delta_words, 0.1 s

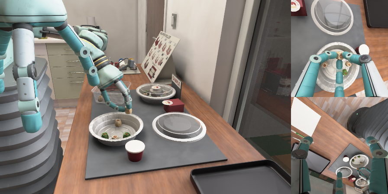R -143 112 265, 0 100 0, -29 0 96, 142, tips 0 -82 147, 71 41 147, -71 41 147. L -62 312 619, 52 83 -20, 48 -48 -73, 16, tips 0 17 146, 14 -8 145, -13 -8 146. Base. Camera 425, 1 41 91, 100 -2 0

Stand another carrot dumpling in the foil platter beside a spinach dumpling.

R away 1 L right 3 down 28 near 13 ccw 2 close 15t500499500i498501499m502501499 B500500500
